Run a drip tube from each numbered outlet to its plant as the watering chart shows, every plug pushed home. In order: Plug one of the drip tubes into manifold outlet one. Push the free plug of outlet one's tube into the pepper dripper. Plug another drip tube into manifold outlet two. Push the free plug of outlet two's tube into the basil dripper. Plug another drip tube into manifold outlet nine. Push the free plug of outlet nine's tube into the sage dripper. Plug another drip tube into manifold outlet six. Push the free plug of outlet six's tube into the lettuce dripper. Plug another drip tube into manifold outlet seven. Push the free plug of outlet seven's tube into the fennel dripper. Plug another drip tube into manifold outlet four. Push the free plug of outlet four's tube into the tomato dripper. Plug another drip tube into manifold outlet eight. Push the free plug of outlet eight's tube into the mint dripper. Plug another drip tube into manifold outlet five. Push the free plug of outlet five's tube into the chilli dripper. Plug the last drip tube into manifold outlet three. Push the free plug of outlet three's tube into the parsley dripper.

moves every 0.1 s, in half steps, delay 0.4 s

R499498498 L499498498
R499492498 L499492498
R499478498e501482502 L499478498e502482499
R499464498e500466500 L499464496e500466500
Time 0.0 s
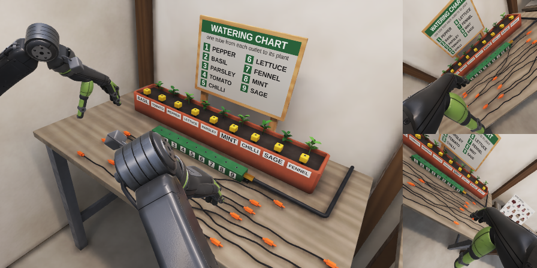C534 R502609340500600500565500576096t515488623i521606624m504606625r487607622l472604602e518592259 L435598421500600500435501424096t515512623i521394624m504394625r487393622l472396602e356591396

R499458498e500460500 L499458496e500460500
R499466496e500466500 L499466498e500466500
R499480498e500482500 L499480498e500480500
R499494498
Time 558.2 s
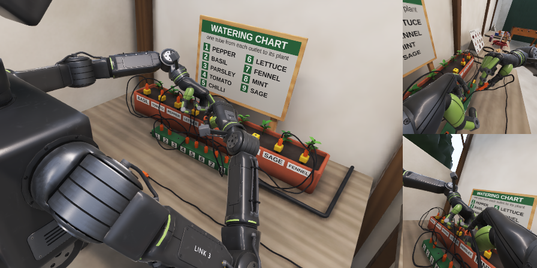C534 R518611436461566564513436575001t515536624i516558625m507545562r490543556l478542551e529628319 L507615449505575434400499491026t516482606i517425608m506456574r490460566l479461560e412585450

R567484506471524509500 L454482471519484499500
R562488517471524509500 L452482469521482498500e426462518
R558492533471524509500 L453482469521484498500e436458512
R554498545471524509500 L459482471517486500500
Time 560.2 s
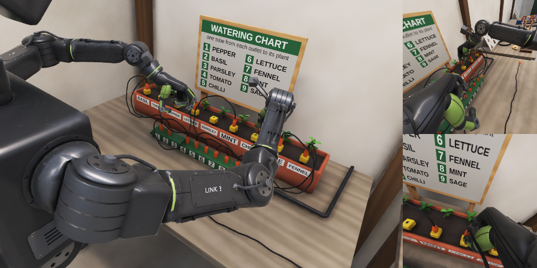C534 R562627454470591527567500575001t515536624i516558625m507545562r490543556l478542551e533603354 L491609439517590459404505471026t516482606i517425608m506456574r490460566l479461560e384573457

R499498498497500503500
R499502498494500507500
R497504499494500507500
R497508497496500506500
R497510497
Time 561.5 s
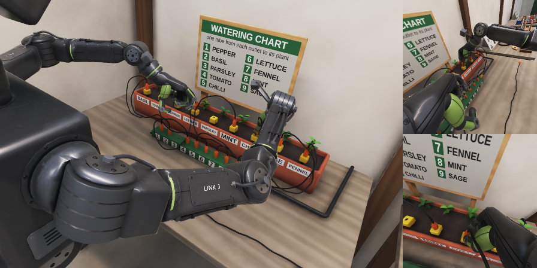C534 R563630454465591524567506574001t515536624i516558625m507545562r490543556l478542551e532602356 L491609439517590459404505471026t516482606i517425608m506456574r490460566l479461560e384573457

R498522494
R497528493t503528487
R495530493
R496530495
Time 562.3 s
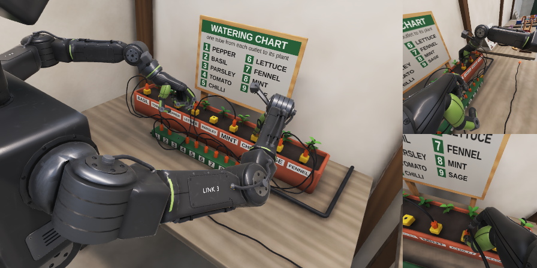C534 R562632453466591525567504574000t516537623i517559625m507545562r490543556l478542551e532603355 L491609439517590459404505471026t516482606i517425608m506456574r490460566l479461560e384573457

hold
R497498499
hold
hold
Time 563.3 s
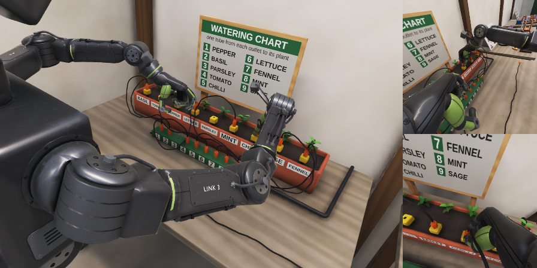C534 R563632454465591524567506574000t514537624i516559625m507545562r490543556l478542551e532602356 L491609439517590459404505471026t516482606i517425608m506456574r490460566l479461560e384573457

Rt503520492i503479491
Ri503479492 L497498497
Rt503519493i502480492 L494498496500498500500
R497494499t502511496i498487494m499499503r500499502l500499501 L480504486503492503500
Rt503496500i499502499m499498507r500498506l501499503 L463510476509486507500
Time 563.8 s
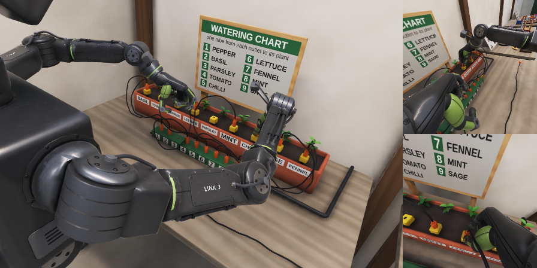C534 R562632454465591523567506574000t514537624i516559625m507545562r490543556l478542551e532602355 L491609439517590459404505471026t516482606i517425608m506456574r490460566l479461560e383573457

R499498498t502485501i498513500m500499507r500499506l501498507 L446516465515478511500
R499496498t502484500i498515500r500498508l501499505 L436524458517474515500
R503490492t501485500m500500502r500499505 L439538459517472515500
R510482487t500494500i499505500m500500502l500500502 L446552465517470515500
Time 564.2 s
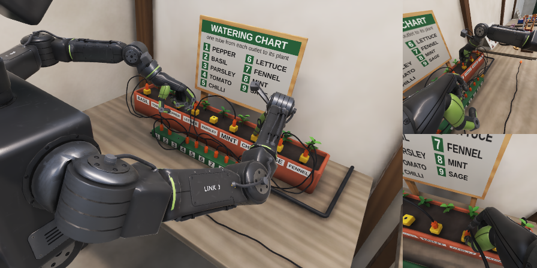C534 R562632454465591523566506574000t513537624i517559625m506544564r490542557l478541551e532602355 L488610438517591462406504467026t516482606i517425608m506456574r490460566l479461560e380571457

R520466479497500497500t500499500i500501500m500500505r500500502 L456562470519470516500e524504501
R528454472495500493500i500499500m500500504r500500501l500500502e519472493 L461568472519470516500
R534442465492500490500 L463570471519470516500
R536430465489500487500 L464570473518470514500
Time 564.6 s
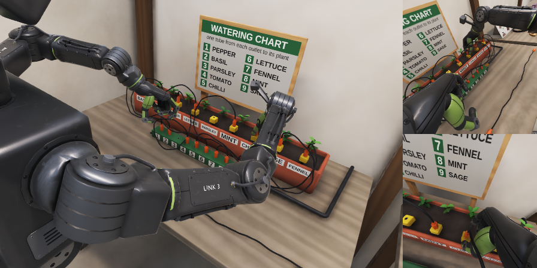C534 R563630453465591524567506574023t515520624i515573625m507543570r490540565l479540557e533601355 L475617430514596477414500449026t516482606i517425608m506456574r490460566l479461560e376569456

R534426467486500486500l500499501 L468578478513476512500
R531420469486500486500 L476578483510482509500
R526418473486500486500 L485576489507490506500
R524420473488500485500 L493570494503496503500e519542493
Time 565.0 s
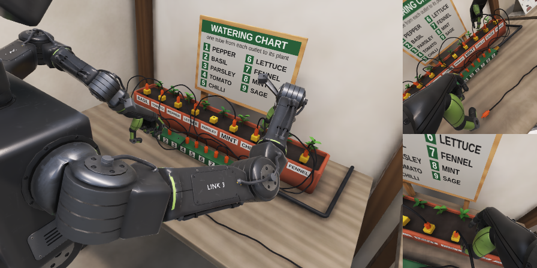C534 R570620447470594519567506574023t515521624i515573625m507543574r490540566l478540559e537594353 L466633425506600493428500431026t516482606i517425608m506456574r490460566l479461560e386574457

R519432478489500487500l501500500 L497552497e512528493
R514448482491500488500 L497532499
R507470491 L497514499
R500488496
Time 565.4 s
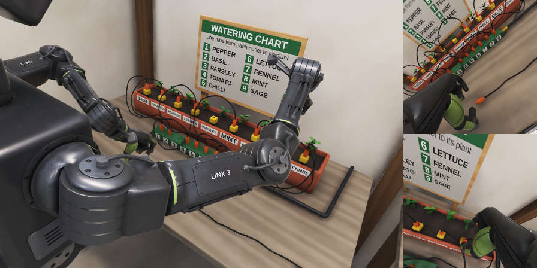C534 R578603440480598510568507573023t515521624i515573625m507543574r490540566l478539560e539581355 L462650422501600499436500423026t516482606i517425608m506456574r490460566l479461560e393585455

hold
hold
hold
hold
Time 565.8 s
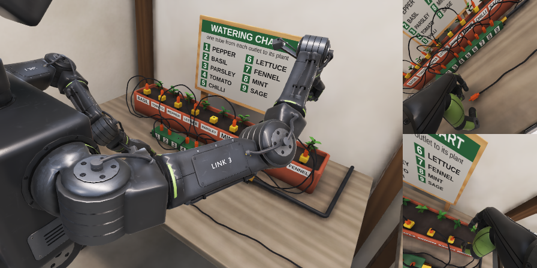C534 R581594437486599505568506573023t515521624i515573625m507543574r490540566l479539560e538576356 L462656422501600500437500423026t516482606i517425608m506456574r490460566l479461560e393587455

L499508509t501496500i500505500
L500520517
L502530521500498500500i500505500
L503532518t500498500i501505500
L501530514500498500500i501505500
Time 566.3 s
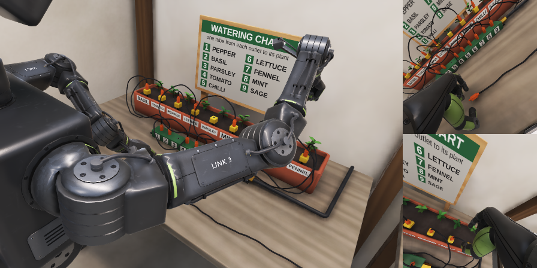C534 R581594437486599505568506573023t515521624i515573625m507543574r490540566l479539560e539576356 L462657423501600500437500423025t516481606i517425608m506456574r490460566l479461560e393588455

L500528506502498499500t499503500i500505500e505514496
L498522501502498499500i500505500e507508497
L498514501500498500500i501505500
Lt500502500i501505500
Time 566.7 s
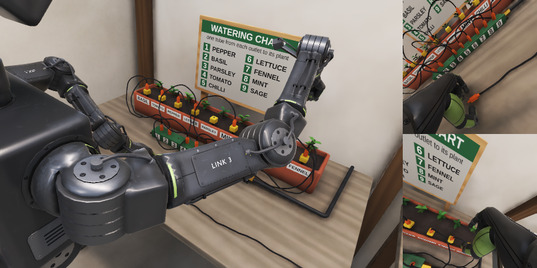C534 R581594437486599505568506573023t515521624i515573625m507543574r490540566l479539560e539576356 L463664427500600500438500422018t517477606i517432608m506456574r490460566l479461560e391591454

Li501505500
L497500497i500505500
Li500505500
Li500505500
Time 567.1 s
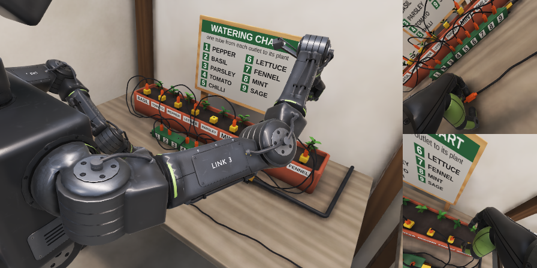C534 R581594437486599505568506573023t515521624i515573625m507543574r490540566l479539560e539576356 L463667428500600500439500421018t516481606i518438608m507456574r490460566l479461560e392592454

Li501504500
Li501504500
Li500502500
Lt500497500i500501500m500500499l500500499
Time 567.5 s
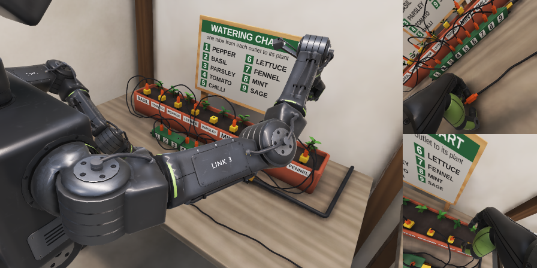C534 R581594437486599505568506573023t515521624i515573625m507543574r490540566l479539560e539576356 L463667427500600500439500421016t516481606i519444608m507456574r490460566l479461560e392592454

Lt500494499i500503498m500500497r500500497l500500497
Lt501491498i501506496
Lt501492498i501507497m500500497r500500497
Lt501494499i501506498m500500497r500500497l501499498
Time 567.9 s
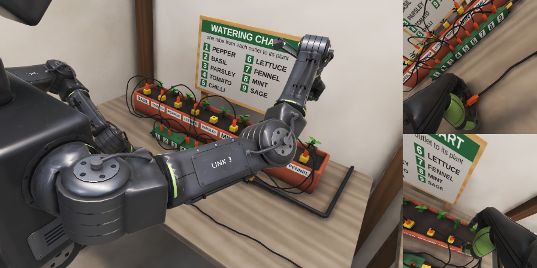C534 R581594437486599505568506573023t515521624i515573625m507543574r490540566l479539560e539576356 L463667427500600500439500421014t516481606i519447607m507456574r490460566l479461560e392592454

Lt500495499i501507498m500500497r500500497l501499498
Li501508496m500500497l501499498
Lm500500497r500500497l500500498
Lm500500497l500500498
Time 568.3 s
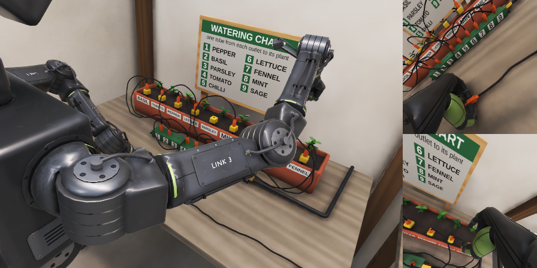C534 R581594437486599505568506573023t515521624i515573625m507543574r490540566l479539560e539576356 L463668427500600500439500421006t517473606i519449607m507456571r490460563l479460557e392592454

hold
Lm500500497r500499498l500500498
hold
hold
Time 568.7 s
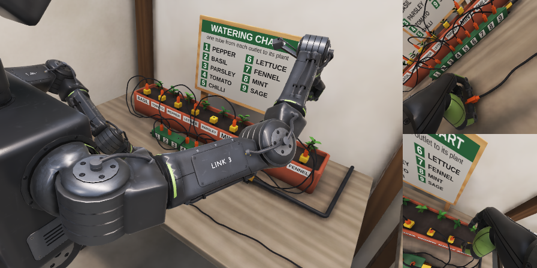C534 R581594437486599505568506573023t515521624i515573625m507543574r490540566l479539560e538576356 L463667427500600500439500421004t516472607i524449607m507456567r490460559l479460554e392592454

Lt502497498m500499498r499499499l500499499
hold
hold
R481500496504492500500 L500494500t503497498i497508495r500499499
R461502494513484499500 L500486500
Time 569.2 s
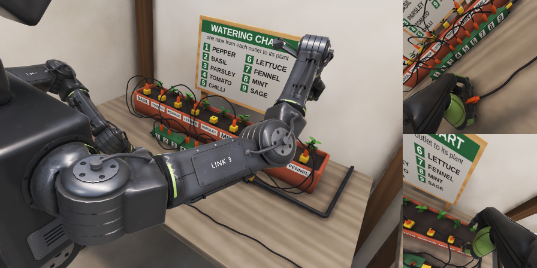C534 R581594437486599505568506573023t515521624i515573625m507543574r490540566l479539560e539576356 L463667427500600500439500421004t516472607i524449607m507455563r490459557l478459551e392592454

R444506489519480499500 L500472500497506497500
R433506488523474499500 L503456501491510493500
R427506488524472501500 L504444505484516491500
R425506489524470501500 L505436507479522489500e443450509
R425508489526470501500e503552454 L507430506478526487500e440444506
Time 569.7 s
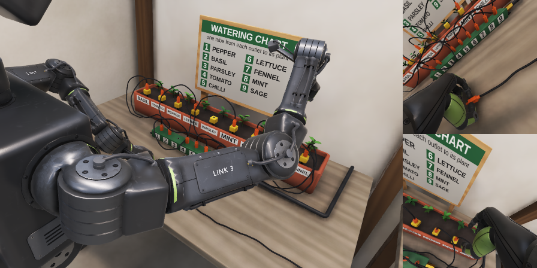C534 R574595437486598511561499580023t515521624i515573625m507543574r490540566l479539560e541584350 L463664427501600499437500422005t519472607i520449608m507455562r490458556l478459551e391591454

R427508488526470501500 L509430507477526485500e445446502
R427508490526470501500 L516432509475526486500
R427508490526472501500 L523436508475528486500
R429508489524472501500 L528438511475526486500
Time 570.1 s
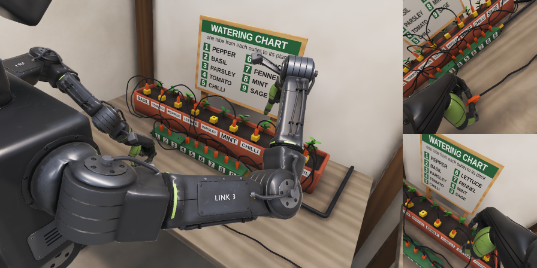C534 R558597435483595526542483589023t515521624i515573625m507543574r490540566l479539560e543597339 L465651428507598484426495433005t519472607i520449608m507455562r490458556l478459551e380580456

R429510489524470501500 L531440514475526486500
R427510490526470501500 L534440515475526486500
R427510490526470501500 L536440514475526486500t499498498i501508495r500499499
R428508492526470501500 L535440512475526486500
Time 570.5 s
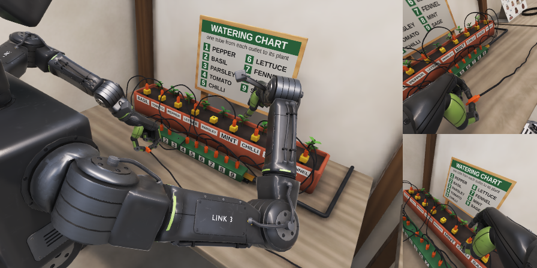C534 R542599433476589539522466591023t515521624i515573625m507543574r490540566l479539560e541608331 L470637429512593465413493451005t519472607i520449608m507455562r490458556l478459551e372571456

R430510491526472501500 L531444509475526486500
R430510491524472501500 L526450507478522487500
R427510490523470499500 L520462503483518489500
R427508490525472499500 L511476500491510493500t499497498i501509494
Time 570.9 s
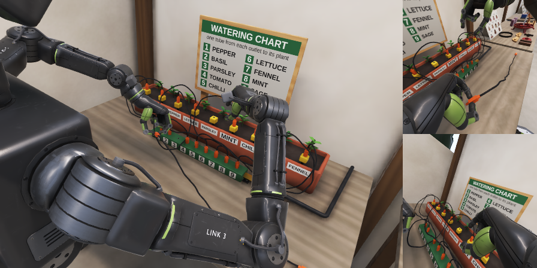C534 R526601432466580549501448586023t515521624i515573625m507543574r490540566l479539560e536618326 L478624432512583446405495470005t519472607i520449608m507455562r490457556l478459551e374570456

R429508489523474499500 L504490499497504497500
R429510489517478500500 L499494498
R431510488511486500500
R436510491505492502500
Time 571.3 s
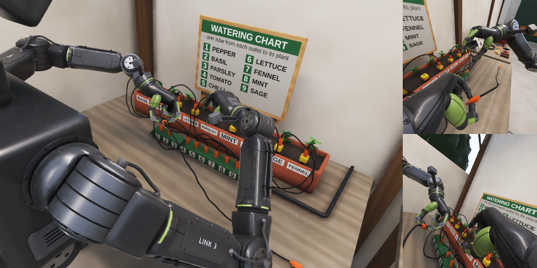C534 R510603430455570555484433573023t515521624i515573625m507543574r490540566l479539560e530626325 L483616433510575435401499483005t519472607i520449608m507455562r490457556l478459551e378577457

R443508492
R454508492
R468506495
R483504496
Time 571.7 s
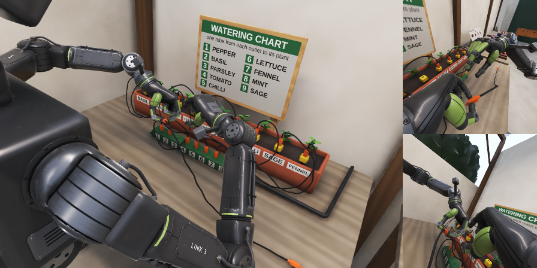C534 R495606429448565556476427564023t515521624i515573625m507543574r490540566l479539560e524632325 L483615433510575435401499483005t519472607i519449608m507455562r490457556l478459551e379577457

R495500498
hold
Lt498497498
R499496498502500499500
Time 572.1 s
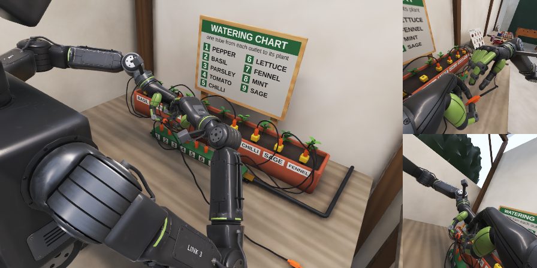C534 R488607428448565555476427564023t515521624i515573625m507543574r490540566l479539560e522634324 L483615433510575435401499483005t519472607i519449608m507455562r490457556l478459551e379577457

hold
hold
hold
hold
R499500498 L501498497
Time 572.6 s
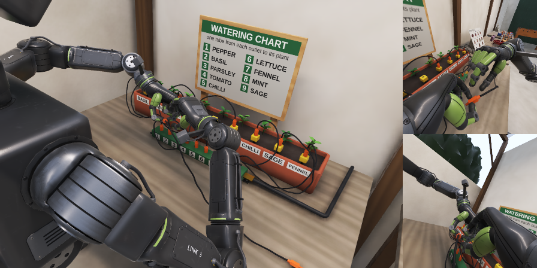C534 R488607428448565556476426563023t515521624i515573625m507543574r490540566l479539560e522634324 L483615433510575435401499483005t518472607i519449608m507455562r490457556l478459551e379577457

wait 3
R490508497504502505500t500504500i500495500 Lt497498498i502509493
R482518498507506512500
R477524501512508519500t500504500
R478524504515510522500t500504500i500495500
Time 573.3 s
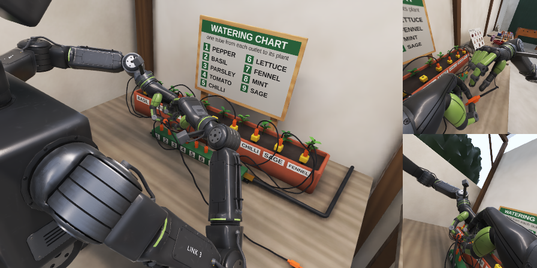C534 R488607428448565556476426563023t515521624i515573625m507543574r490540566l479539560e521635324 L483615433510575435401499483005t518472607i519449608m507455562r490457556l478459551e379577457

R485518506512510521500
R493510505510506515500t500503500
R499504503505504509500i500497500
Rt500508498i501491498m500500498r500500498l500501498
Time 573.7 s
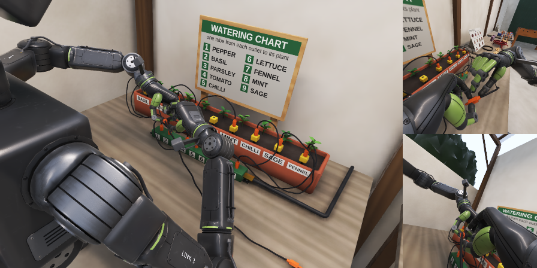C534 R484611428444555562487420559017t515525624i515569625m507543574r490540566l479539560e512642320 L483615433510575435401499483005t517473607i520449607m507455562r490457556l478459551e379577457

Rt500502499i501496499m500501500r500500499l500500499
Rt500500501i500502500m500500501r500500501
Rt500497501r500500501l500500501
L499498498
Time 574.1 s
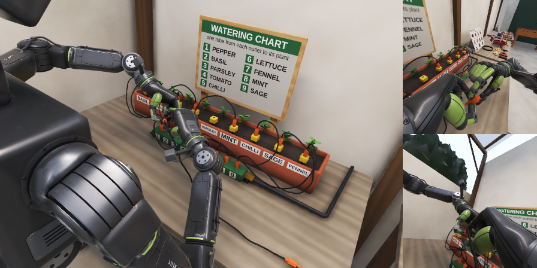C534 R483613430442545568498416554011t515528624i515565625m507543574r490540566l479539560e506645319 L483615433510575435401499483005t517473607i520449607m507455562r490457556l478459551e379577457

hold
hold
R497498499t500505500i500496500
hold
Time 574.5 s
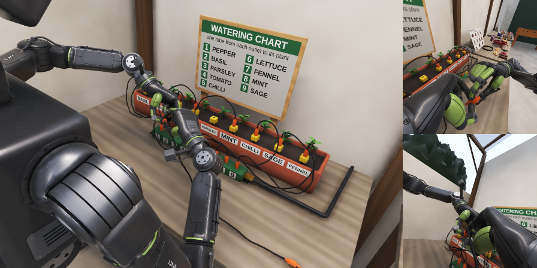C534 R483613430442545568498416554010t515529624i515565625m507543575r490540566l479539559e506645319 L483615433510575435401499483005t517473607i520449607m507455562r490457556l478459551e379577457

R497496499
Rt500504500i500496500
Rt500503500i501496500
Rt500499500
Rt500503499i500497499
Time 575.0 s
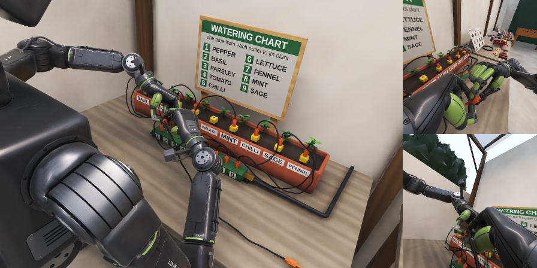C534 R482613430442546568498416554004t515533624i515561625m507543575r490540566l479539560e506645319 L483615433510575435401499483005t517473607i520449607m507455562r490457556l478459551e379577457

Rt501511496i501490496m500500497r500500498l500500498
Rt502519493i503484493r500500497l501500497
Rt502520493i503483493m500500497
Rm500500497r500500497l501501497 Lt499498499i501506496
Rm500500497r500500497 Lt500499500i500502499
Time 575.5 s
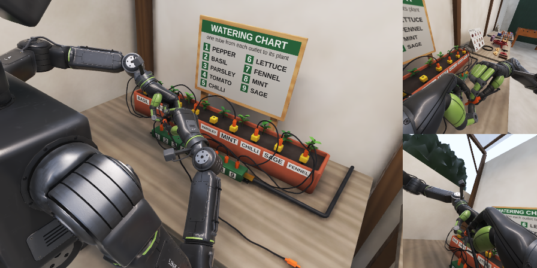C534 R482613430442545568498416554003t515534624i516559625m507543574r490540566l479539560e506645319 L483615433510575435401499483005t517473607i520449607m507455562r490457556l478459551e379577457

Rt502518493m500500497l500500498 Lt500501500i500499500
Rm500500497r500500497l500500498 Lt500504500i500497500
Lt499506501i499495500
Rm500500497r500501497l500501498 Lt497514504i497476500m500501505r500502504l500501502
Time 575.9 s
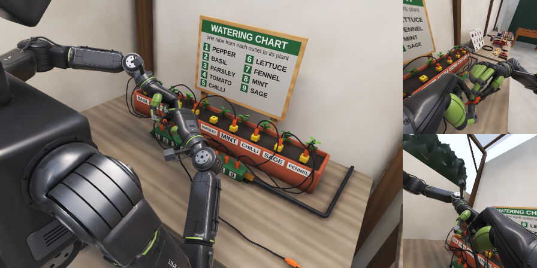C534 R482613430442546568498416554000t515536624i516558625m507543570r490540562l479540556e506645319 L483615433510575435401499483005t517473607i520449607m507455562r490457556l478459551e379577457

Lt498511502i497478500m500501506l500502505
Ri503483493m500500497r500501498l500501498 Lt499504499m500499507r500502507l500501504
Lt502497497m499500506r500501505
Li499499500m499500505r500500504l501500502
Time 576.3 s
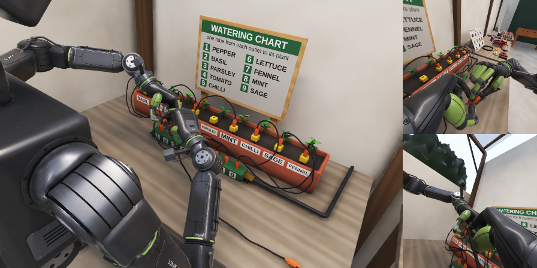C534 R482613430442545568498416554000t515536624i516558625m507544567r490540559l479540554e506645319 L483615433510575435401499483012t516478608i519445608m507455562r490457556l478459551e379577457

Rm500501498r500501499l500501499 Lt501497498m500501504r500500502
Lt500499499r500500502l500500502
Lr500500502l500500502
Rt503518493r499501499 L499498498m500500501
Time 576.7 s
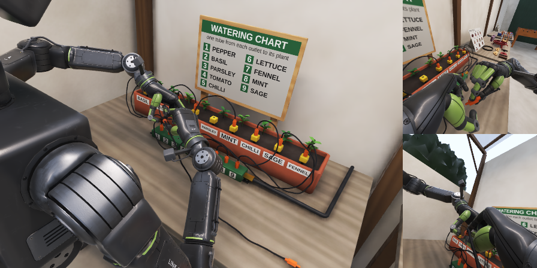C534 R482613430442545568498416554000t515536624i516558625m507544564r490541557l478541552e506645319 L483615433510575435401499483028t516483608i517425608m506456571r490460563l478460555e379577457

L498500501r500500501
L497506510l500500501
L495508519
L489502532e496500500
L479492545l501501501
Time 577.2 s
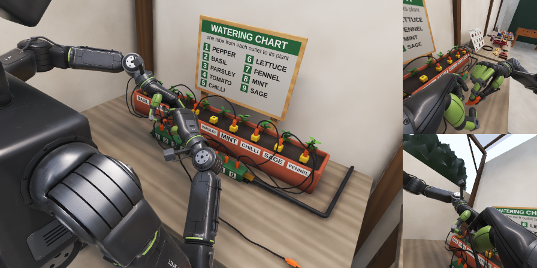C534 R482613430442545568498416554001t515536624i516558625m507545563r490542556l478542551e506645319 L483616434510575435401499483026t516482607i516425608m506456574r490459566l478460558e379577457

R498498501 L458488553503496503500
R498500505497500499500 L438490554506494504500
R494500517489502498500 L420494553508492503500
R493502533478506498500e515494516 L408502551508490505500e426490486
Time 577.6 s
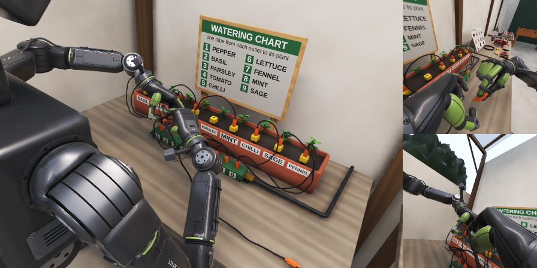C534 R482613430442545568498416554001t515536624i516558625m507545563r490542556l478542551e506645319 L480616441510575435401499483026t516482607i516425608m506456574r490460566l478460559e377577456

R493506548471508498500e518484553 L406508552508490505500e427490483
R492506557467510498500e512482570 L406506552508490505500e432494479
R494508560463512497500 L406508552508492505500e436496478
R494506560463512497500 L408504551508492505500
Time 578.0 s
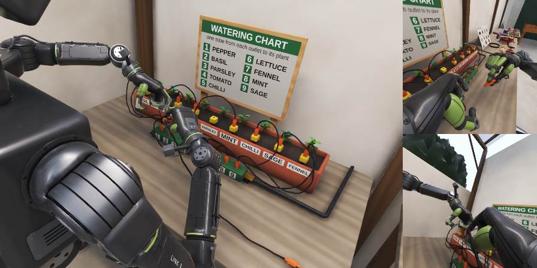C534 R482614434444552565498421562001t515536624i516558625m507545563r490542556l478542551e508643323 L464616453512579440403497477026t516482607i516425608m506456574r490460566l479461560e363576454

R497506559463512497500e515458578 L413506547507492506500
R503506557464512497500e537440572 L425504540507492506500
R517506555464512497500e538432569 L448502527506494504500
R526506554463510497500e529428570 L471500513
